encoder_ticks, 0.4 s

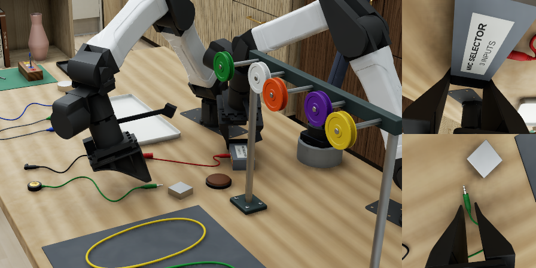R joints 17 38 80 69 72 40, 386 -116 31, -19 26 -95, 42 89 16, 18. L joints 80 32 87 45 74 -43, 121 -135 18, -22 -31 -92, 81 -58 0, 48. Camera 1036 866 645, -57 -71 -41, -78 62 1
2244,2475,2962,2829,2869,2500,18,2955,2407,3043,2558,2890,1554,48

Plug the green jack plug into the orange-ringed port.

2262,2503,2954,2833,2906,2527,18,2955,2407,3043,2558,2890,1554,37
